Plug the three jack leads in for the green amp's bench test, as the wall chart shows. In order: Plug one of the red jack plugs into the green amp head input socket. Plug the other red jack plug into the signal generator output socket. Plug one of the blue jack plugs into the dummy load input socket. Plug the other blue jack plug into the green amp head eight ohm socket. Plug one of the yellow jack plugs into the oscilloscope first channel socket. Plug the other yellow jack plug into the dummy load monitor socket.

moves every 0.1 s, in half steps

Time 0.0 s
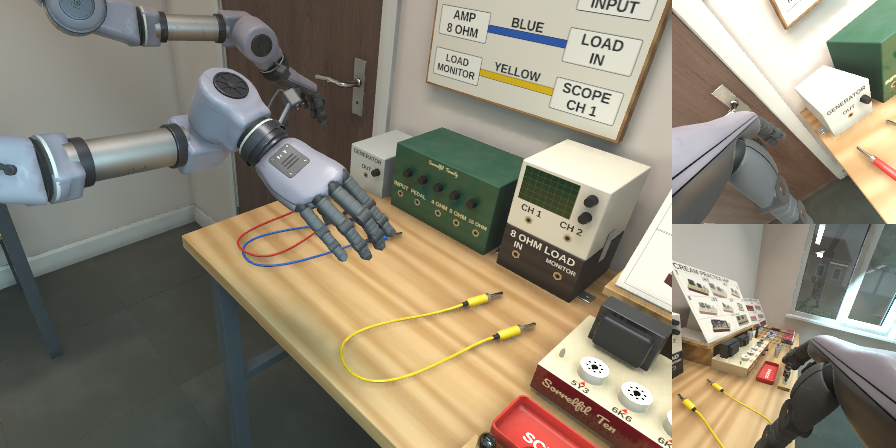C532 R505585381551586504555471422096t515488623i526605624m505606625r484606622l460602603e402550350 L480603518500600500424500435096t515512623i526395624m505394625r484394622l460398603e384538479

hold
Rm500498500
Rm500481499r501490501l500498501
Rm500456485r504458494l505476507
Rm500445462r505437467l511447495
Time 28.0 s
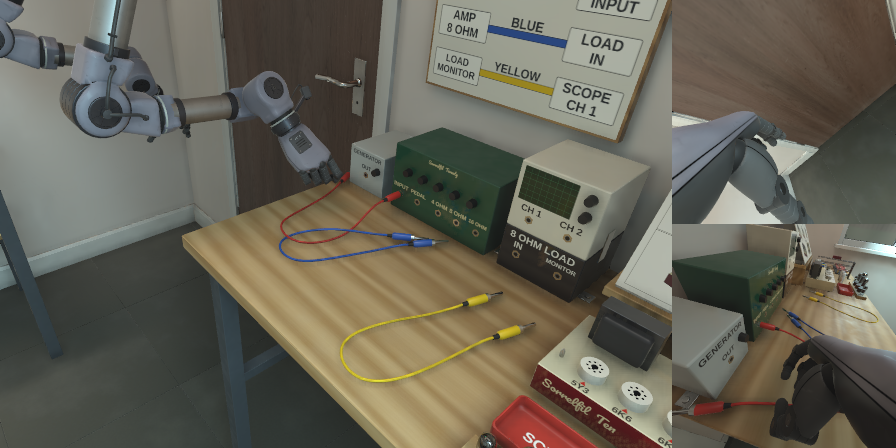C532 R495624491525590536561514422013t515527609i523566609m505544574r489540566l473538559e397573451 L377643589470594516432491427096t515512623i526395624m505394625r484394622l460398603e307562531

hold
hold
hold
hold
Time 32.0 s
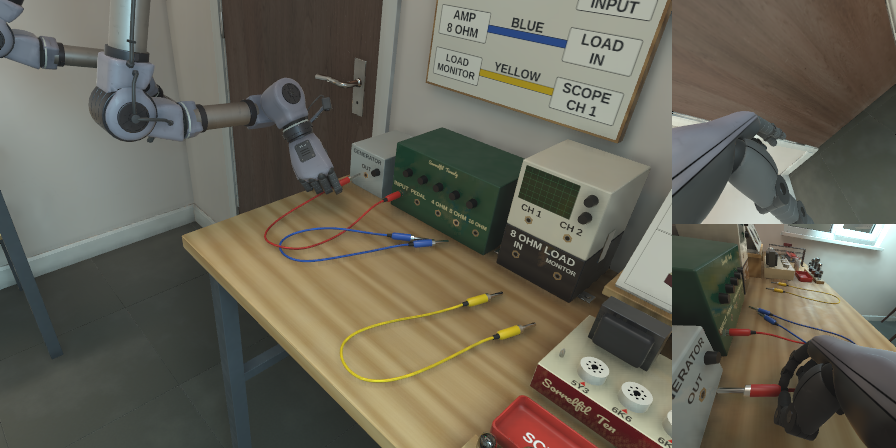C532 R501629486537590524527515405000t515536608i521553609m505545563r488543556l472540551e406577458 L377643589470594516432491427096t515512623i526395624m505394625r484394622l460398603e306562531

hold
hold
R500500500
hold
hold
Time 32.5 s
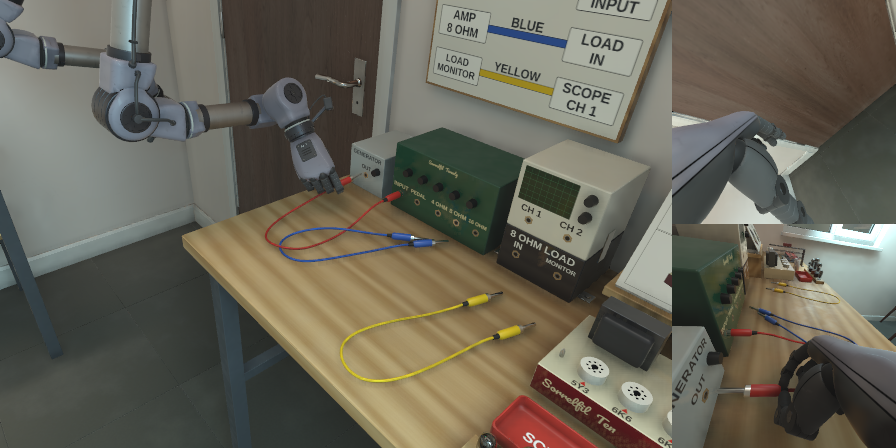C532 R501629486537590524526514405000t515536608i521553609m505545563r488543556l472540551e406577458 L377643589470594516432491427096t515512623i526395624m505394625r484394622l460398603e307562531

hold
R502500501
hold
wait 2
R507508504500496500500
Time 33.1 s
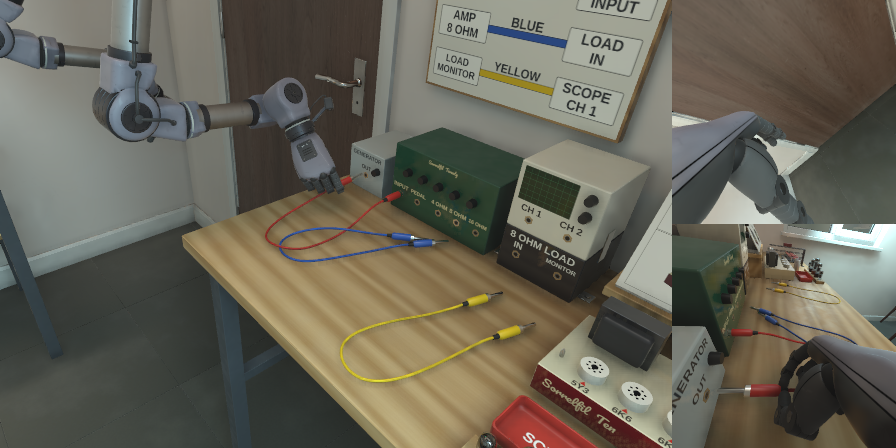C532 R501629486537590524526514405000t515536608i521553609m505545563r488543556l472540551e407577458 L377643589470594516432491427096t515512623i526395624m505394625r484394622l460398603e307562531

R513514509498494499500
R515512510
R512504511
R511500509
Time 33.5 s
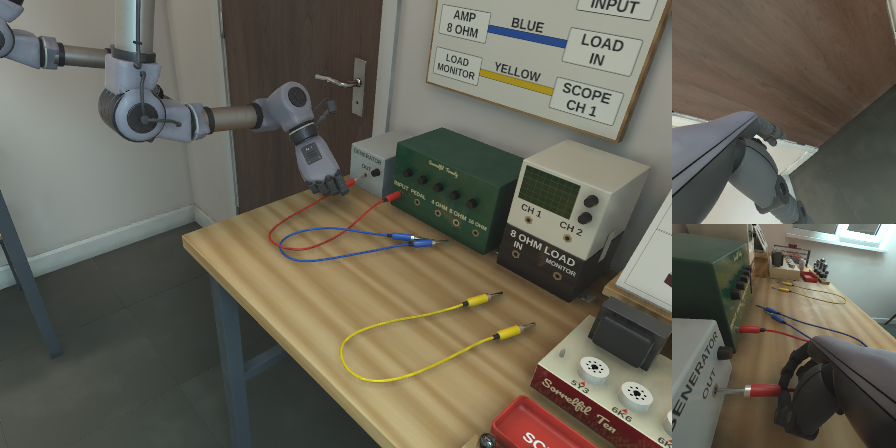C532 R504631488536590524529514405000t515536608i521553609m505545563r488543556l472540551e409578460 L377643589470594516432491427096t515512623i526395624m505394625r484394622l460398603e307562531

R509498508
R506496505
R505494504
R505492504
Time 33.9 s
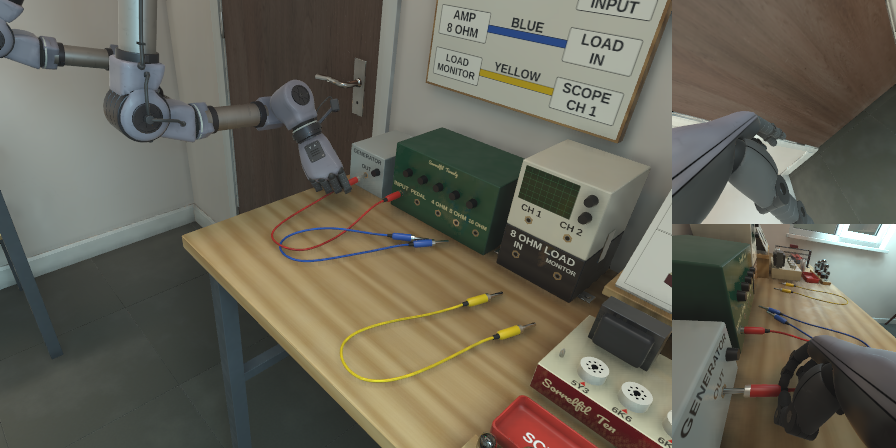C532 R505630490536590524529514405000t515536608i521553609m505545563r488543556l472540551e410578461 L377643589470594516432491427096t515512623i526395624m505394625r484394622l460398603e307562531

R506490505501500498500
R506492505
hold
R503498503i500494497
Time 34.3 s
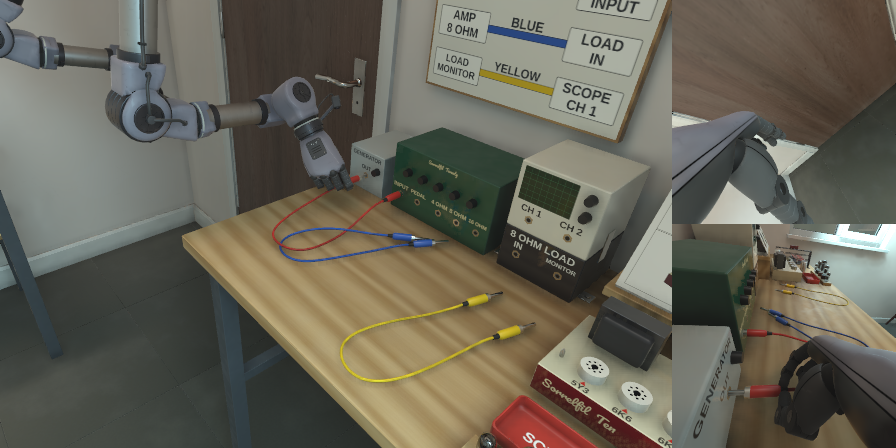C532 R506629490537590524529514405000t514537608i521553610m505545563r488543556l472540551e411578461 L377643589470594516432491427096t515512623i526395624m505394625r484394622l460398603e306562531

R503498503t502507497i499493496
Rt502508496i499491495
Rt502510495i499490494
Rt503511495
Ri499489493
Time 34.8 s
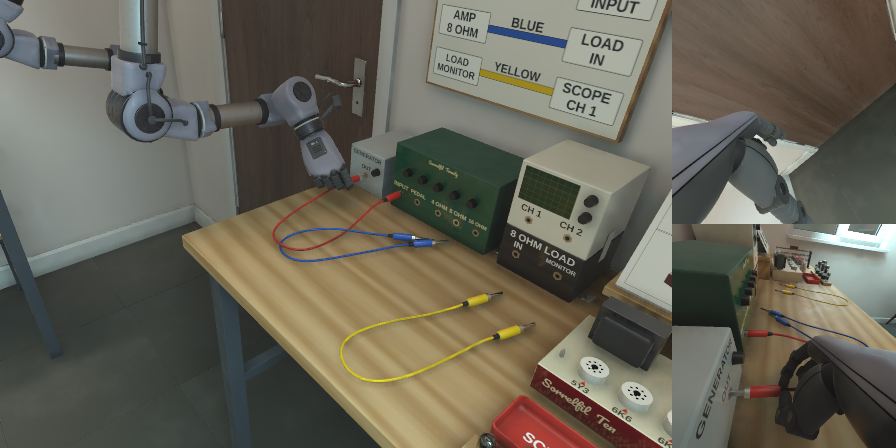C532 R506629490537590524529514405000t514537608i521553610m505545563r488543556l472540551e411578462 L377643589470594516432491427096t515512623i526395624m505394625r484394622l460398603e307562531

Rt503511495
Ri499488492
hold
hold
R505498507501500498500t503513493i499486490
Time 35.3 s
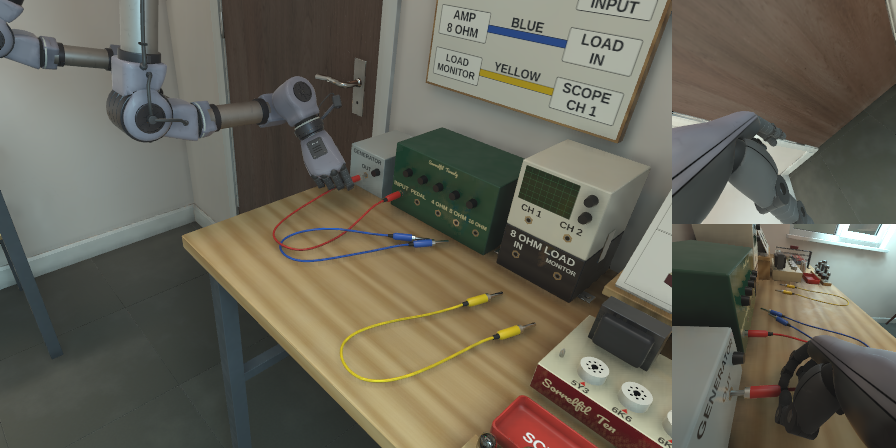C532 R506629490537590524529514405000t514538608i521553610m505545563r488543556l472540551e411578462 L377643589470594516432491427096t515512623i526395624m505394625r484394622l460398603e307562531

R512498513t505519489i499481486
R517498517503502497500t505520489i499480485
R518496519
R520494523504502495500t505519489i498479484
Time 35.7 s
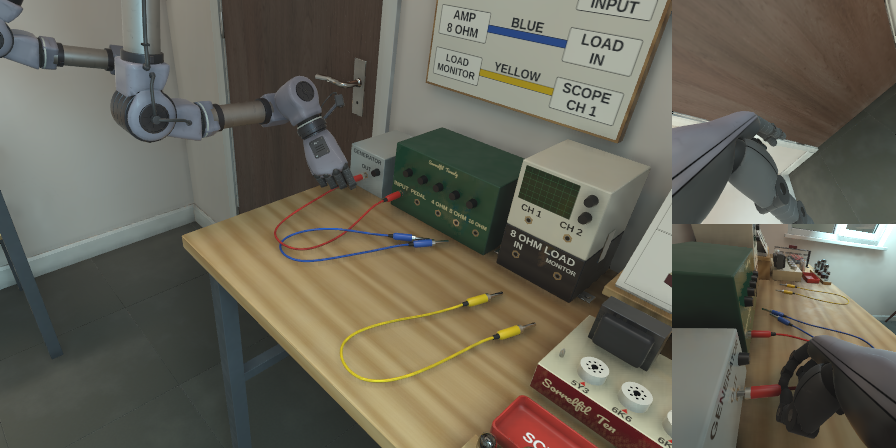C532 R508629492538589525527514405000t513540607i521554611m505545563r488543556l472540551e413579464 L377643589470594516432491427096t515512623i526395624m505394625r484394622l460398603e306562531

R523494525505500494500
R523492525505500494500
R523490525504502495500
R523492523503500497500
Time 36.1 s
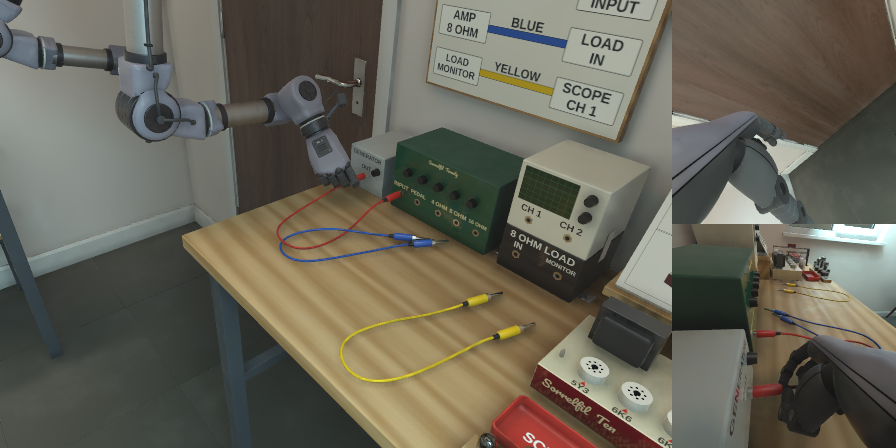C532 R510629494540588525525516405000t512541606i521554611m505545563r488543556l472540551e414580466 L376643588470594516432491427096t515512623i526395624m505394625r484394622l460398603e306562531

R524492521500496500500
R523492520
hold
hold
hold
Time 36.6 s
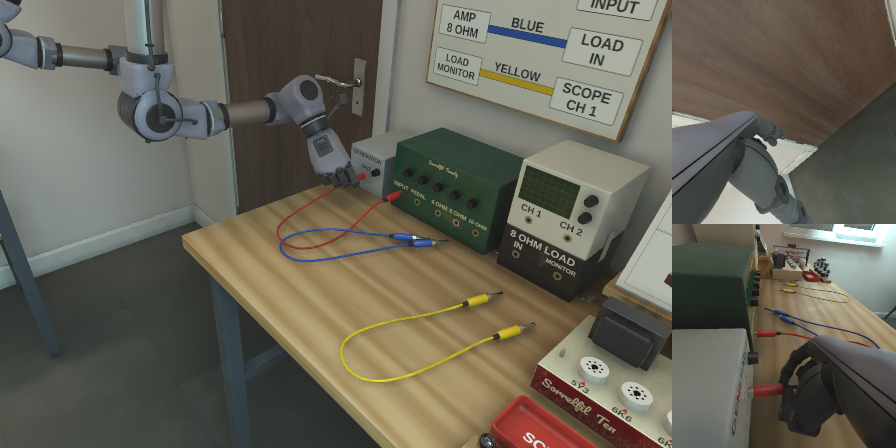C532 R510629494539589525526515405000t512542606i521555611m505545563r488543556l472540551e415580466 L376643588470594516432491427096t515512623i526395624m505394625r484394622l460398603e306562531

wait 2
R514496512
R506498505
R500498500
R497500497
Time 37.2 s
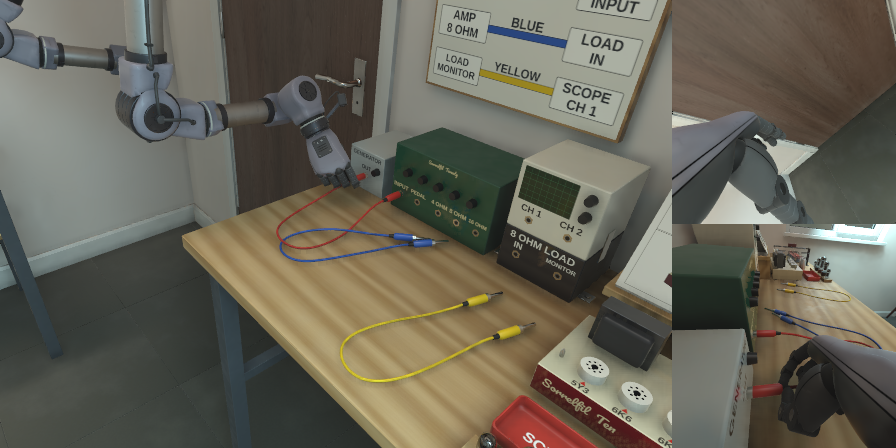C532 R510629494540588526526516405000t513541606i521554611m505545563r488543556l472540551e414579465 L377643589470594516432491427096t515512623i526395624m505394625r484394622l460398603e307562531

R497500497
hold
hold
R500500500500498500500t505515491i499480484m500500501r500499501
R502500501t503504497i499492492m500499505r500498504l500499503
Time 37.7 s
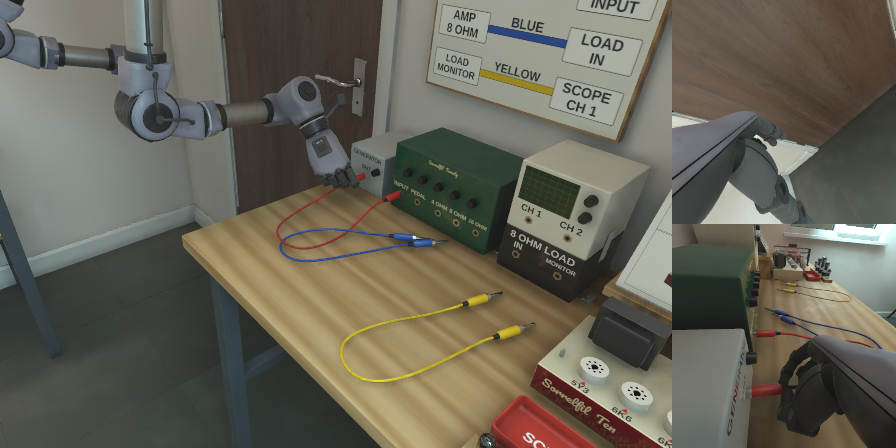C532 R510629494540588526527516405000t513541606i521554611m505545563r488543556l472540551e413579464 L377643589470594516432491427096t515512623i526395624m505394625r484394622l460398603e307562531

Rt502491502i500506497m500499509r500500507l500499504
Rt502487502i501512499m500501507r500498508l501497506
Rt502486502i501512500m500500506r500498507l500498506
Rt501492501
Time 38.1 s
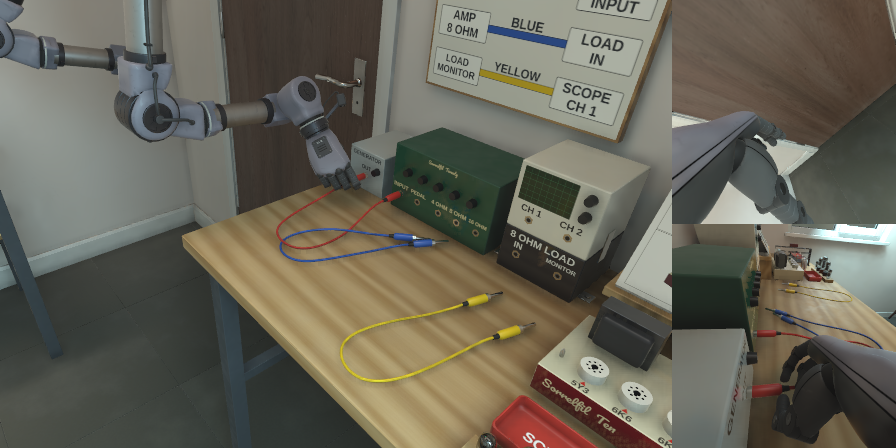C532 R510629494540588526527516405010t515529608i522564610m505544572r489540565l473537558e413579464 L377643589470594516432491427096t515512623i526395624m505394625r484394622l460398603e306562531

Rt500498500i500502500
R497494497m500500501
R490480494i500499500
R483462483
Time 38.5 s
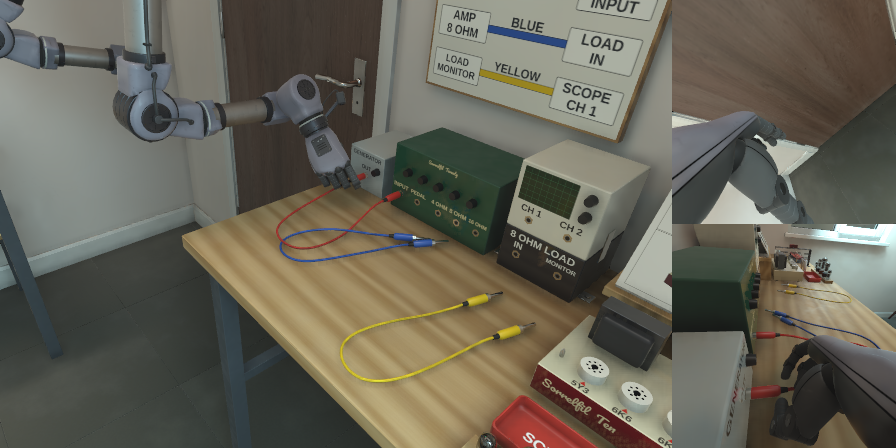C532 R509627493540588526528516405013t515527608i523566609m505544574r489540566l473537559e412579464 L377643589470594516432491427096t515512623i526395624m505394625r484394622l460398603e307562531

R478446467500502500500
R489446445499508502500
R508466422499514502500
R522488405497518503500
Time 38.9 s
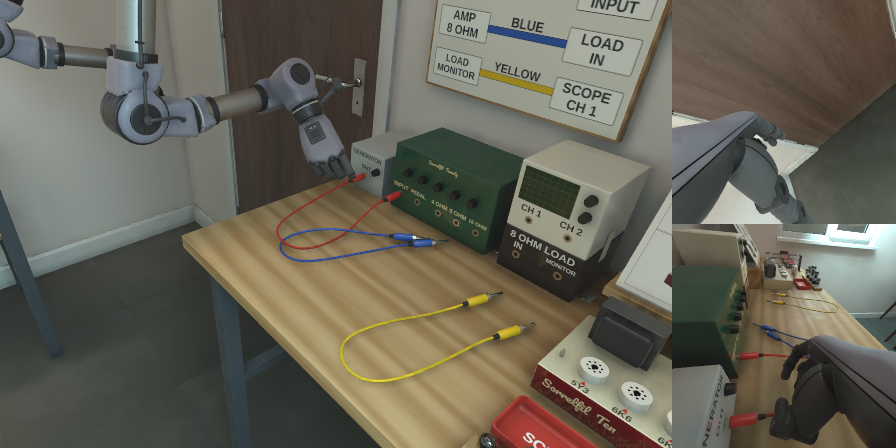C532 R507617482541588524522516404013t515527608i523566609m505544574r489540566l473537559e413577452 L377643589470594516432491427096t515512623i526395624m505394625r484394622l460398603e306562531

R526502400497518503500
R529510400497520503500
R528516402497520503500
R525520408499518504500
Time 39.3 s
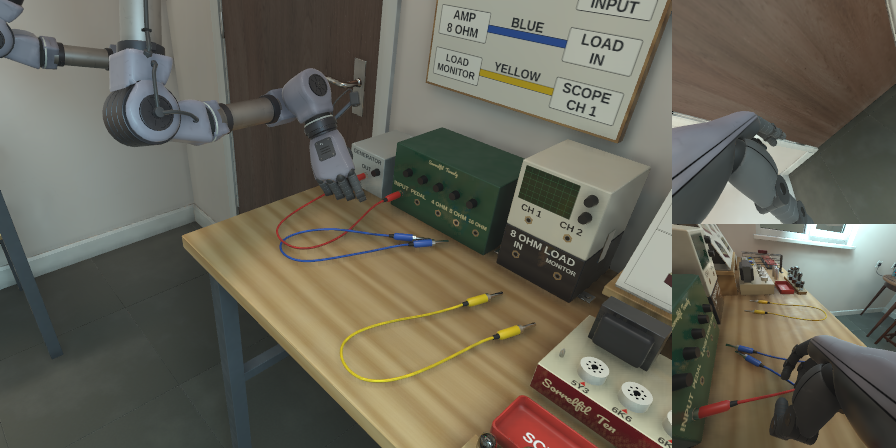C532 R513619461542589517509515401013t515527608i523566609m505544574r489540566l473537559e425568430 L377643589470594516432491427096t515512623i526395624m505394625r484394622l460398603e306562531

R523524416500516503500
R518520436499512502500
R511514460499508502500
R504508480
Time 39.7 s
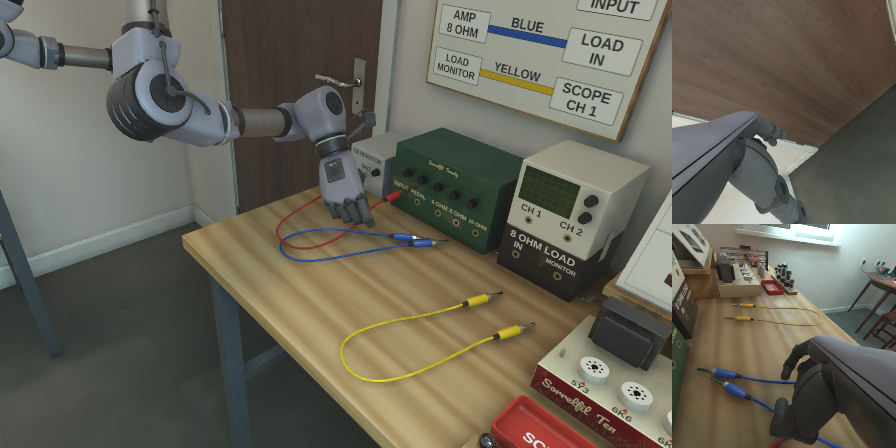C532 R516623447542590513499515401013t515527608i523566609m505544574r489540566l473537560e433559419 L377643589470594516432491427096t515512623i526395624m505394625r484394622l460398603e306562531

hold
hold
hold
hold
hold
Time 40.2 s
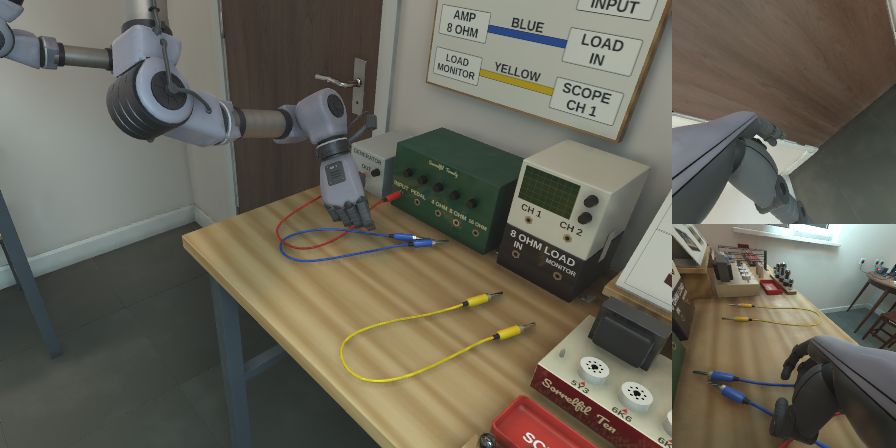C532 R517624446542590513499514401013t515527608i523566609m505544574r489540566l473537560e433559418 L377643589470594516432491427096t515512623i526395624m505394625r484394622l460398603e307562531

R511502502500506500500
R522504506500510500500
R536506510500518500500
R546510514500522500500
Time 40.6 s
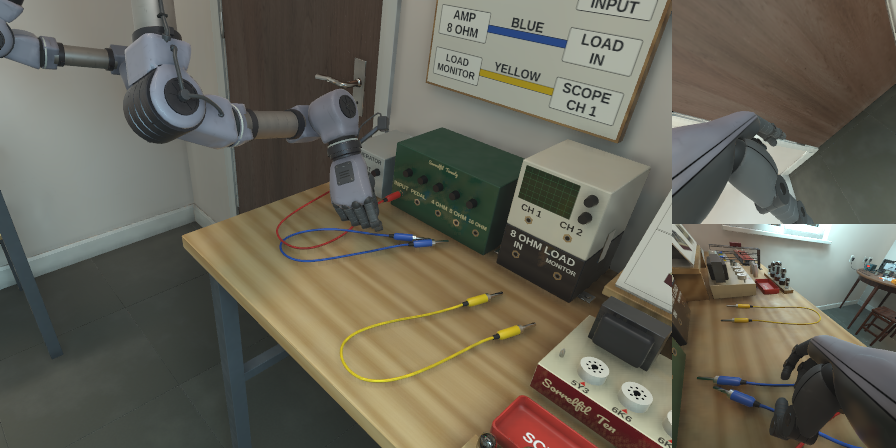C532 R522625447543590509490515402013t515527608i523566609m505544574r489540566l473537560e436562423 L377643589470594516432491427096t515512623i526395624m505394625r484394622l460398603e307562531

R559516517500528500500
R562526517498528499500
R545542513498518499500
R519554506t500501500i500499500
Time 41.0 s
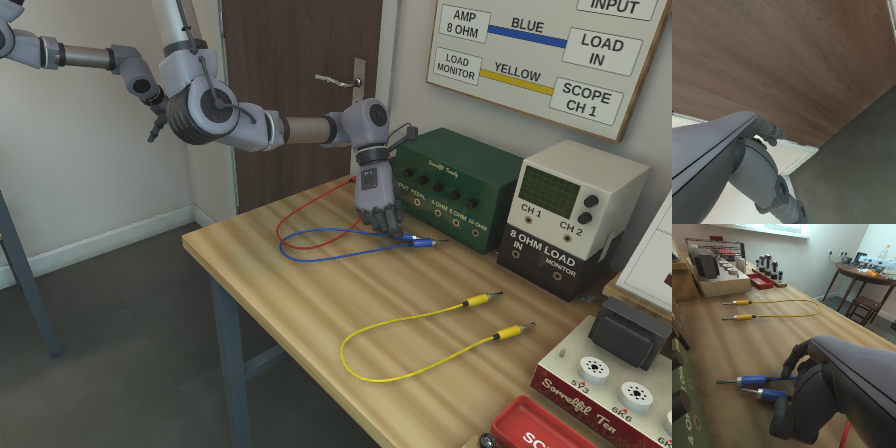C532 R533632450544590502475514404013t515527608i523566609m505544574r489540566l473537560e445570439 L378643589470594517432491427096t515512623i526395624m505394625r484394622l460398603e307562531

R504546498500502500500t500504500i499495500
R501530498
R503514500500500500500t500504500i499495500
Ri499495500
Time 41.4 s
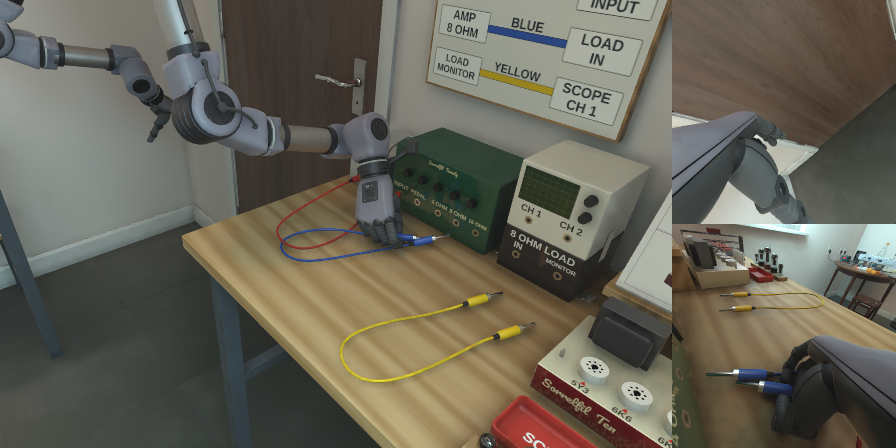C532 R533637450544590501474514404006t515531608i522561609m505544574r489540566l473537560e446572444 L377643589470594516432491427096t515512623i526395624m505394625r484394622l460398603e307562531

Rt500502500
Rt500502500i500495500
Rt500499500i500499500
Rt501504498i500495497m500500499r500500498l500500499
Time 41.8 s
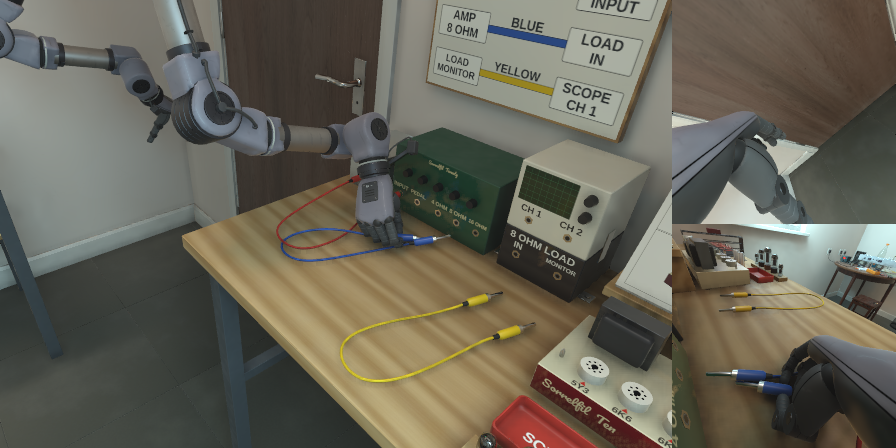C532 R533637450544590501474514404004t515532609i522558610m505544574r489540566l473537559e446572444 L377643589470594516432491427096t515512623i526395624m505394625r484394622l460398603e307562531

Rt501509496i499491495m500500497r500500497l500500498
Rt502512495i499489494r500500497l500500497
Rm500500497r500500497
R499500502t502511495i499490495m500500497r500500497l500500498
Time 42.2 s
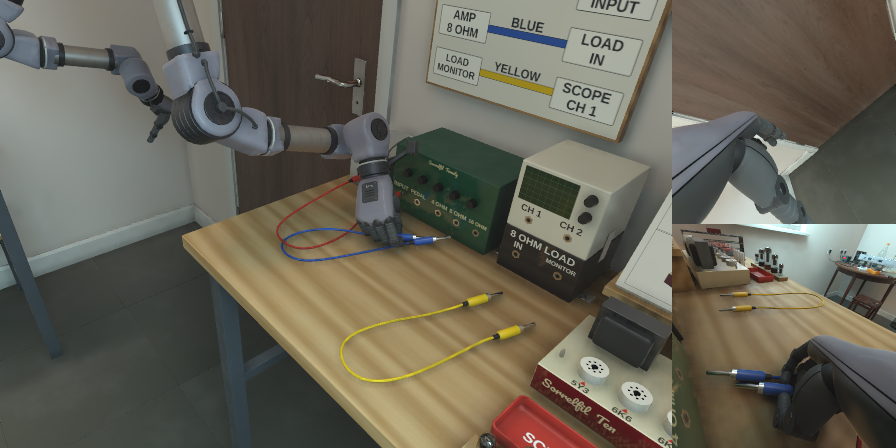C532 R533637450544590501474514404001t515534608i522556609m505544570r489540562l473537557e446572444 L377643589470594516432491427096t515512623i526395624m505394625r484394622l460398603e307562531

R499490502m500500497r500500497l500500498
R501478498t502511495i499489494m500500497r500500497l500500498
R512464486500494500500m500500497r500501497l500500498
R524458473500484500500
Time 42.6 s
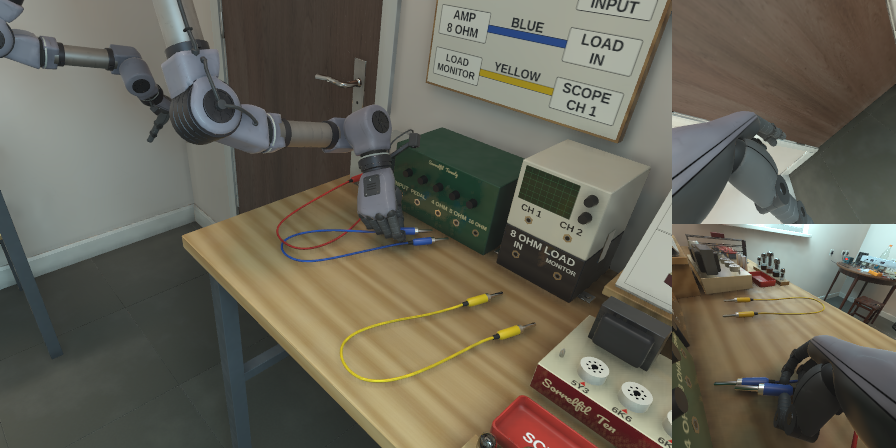C532 R535632449544590503477514404001t514534608i522556609m505544566r489540558l473537554e446570440 L377643589470594516432491427096t515512623i526395624m505394625r484394622l460398603e306562531

R538470454500474500500t503512495m500500497r500501498l500501498
R547488440500466500500
R554496433500462500500
R556498432500462500500m500501498r500501499l500501499
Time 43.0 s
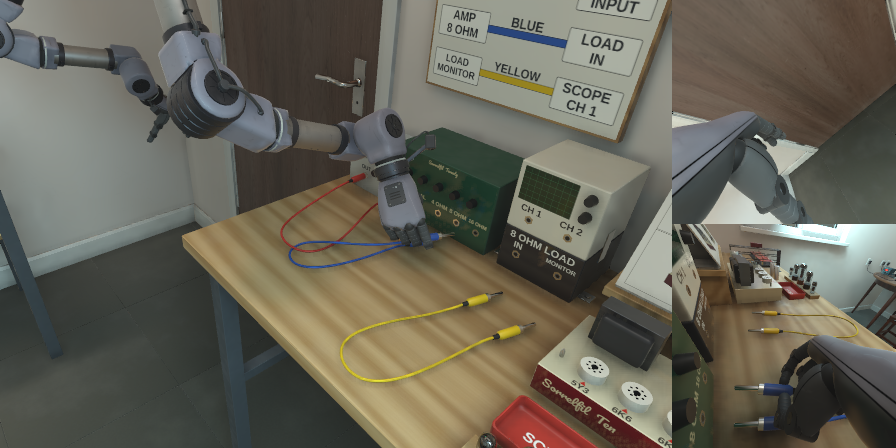C532 R545629436541590513501514401001t514534608i522556609m505544564r488541557l473538552e451561427 L377643589470594516432491427096t515512623i526395624m505394625r484394622l460398603e306562531

R556500432500462500500
R556500432500462500500
R554500433500462500500r500501499l500501499
R555498434501462498500
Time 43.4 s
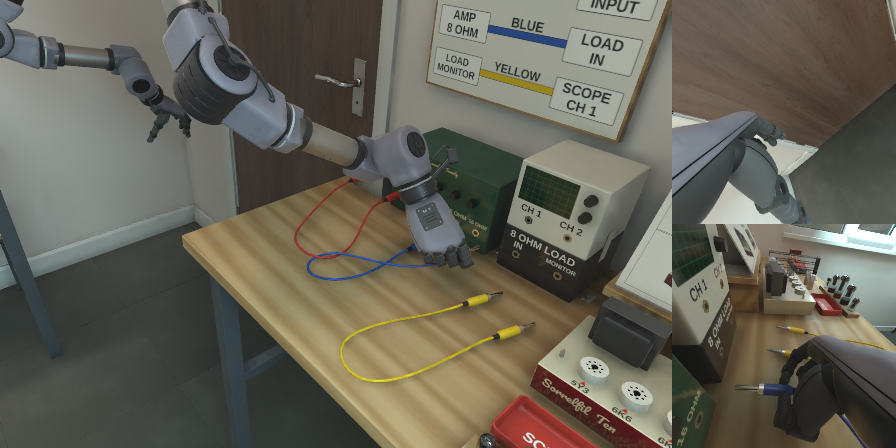C532 R556629423536590524529514405002t514534608i522556609m505545563r488543556l472539551e456552419 L377643589470594516432491427096t515512623i526395624m505394625r484394622l460398603e306562531

R557498435501464498500
R556498445500468500500
R546500469498476499500
R532500494498488499500
